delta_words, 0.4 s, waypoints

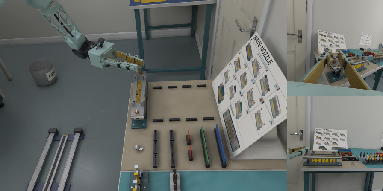R -90 644 922, 84 0 -54, -54 0 -84, 32. Camera 766, -6 67 74, 100 9 0

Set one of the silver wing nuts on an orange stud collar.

R down 6 tipaway 0 close 32
